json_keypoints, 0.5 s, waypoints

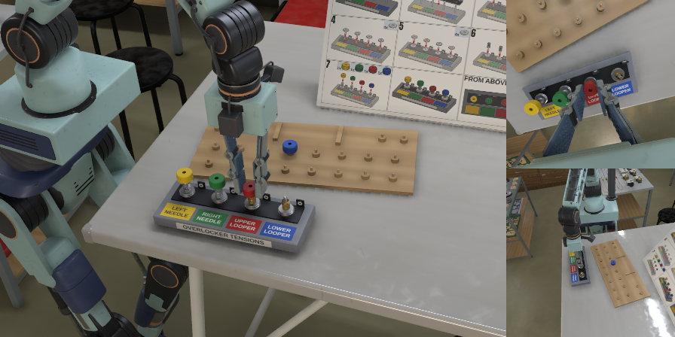R 508 -92 82, 0 0 -100, 100 7 0, 24. Base. Camera 1003 -885 870, -40 66 -63, 88 46 -8
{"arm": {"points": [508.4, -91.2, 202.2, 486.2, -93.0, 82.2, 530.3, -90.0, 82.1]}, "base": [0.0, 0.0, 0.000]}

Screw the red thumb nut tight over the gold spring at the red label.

{"arm": {"points": [509.2, -89.9, 200.6, 499.5, -74.2, 80.7, 518.1, -105.7, 80.6]}, "base": [-0.3, -0.1, 0.000]}
